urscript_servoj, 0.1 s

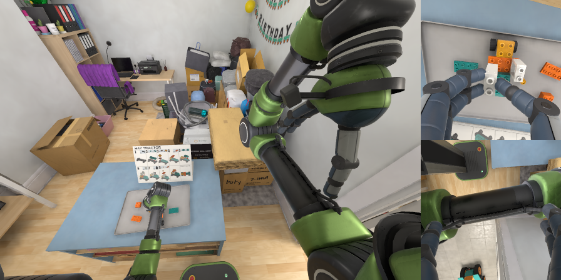R joints -5 79 127 -3 115 2, 275 -200 1592, 0 0 -100, 100 0 0, 126, tips 0 -75 146, 12 74 147, -12 74 147. L joints -3 -3 99 -40 -100 -88, 440 274 926, 0 0 -100, -9 100 0, 10, tips 0 13 144, 12 -14 146, -12 -14 146. Torso joints 785. Base. Camera 115 -7 1794, 71 -6 -70, -8 -100 0
servoj([-0.0822, 1.3714, 2.2093, -0.0579, 2.0042, 0.0389]) # right
rq_move(0) # right
set_thumb([0.000, -0.075, 0.146]) # right
set_index([0.012, 0.074, 0.147]) # right
set_middle([-0.012, 0.074, 0.147]) # right
servoj([-0.0439, -0.0460, 1.7255, -0.6976, -1.7382, -1.5390]) # left
rq_move(236) # left
set_thumb([0.000, 0.013, 0.144]) # left
set_index([0.012, -0.014, 0.146]) # left
set_middle([-0.012, -0.014, 0.146]) # left
set_torso([0.785])
set_base([0.000, 0.000, 0.0000])

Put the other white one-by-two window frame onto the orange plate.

servoj([-0.0814, 1.3717, 2.2101, -0.0578, 2.0034, 0.0381]) # right
servoj([-0.0452, -0.0479, 1.6637, -0.6869, -1.6837, -1.4995]) # left
rq_move(255) # left
set_thumb([0.000, -0.005, 0.135]) # left
set_index([0.012, 0.002, 0.140]) # left
set_middle([-0.012, 0.003, 0.139]) # left
set_base([0.000, 0.000, -0.0003])
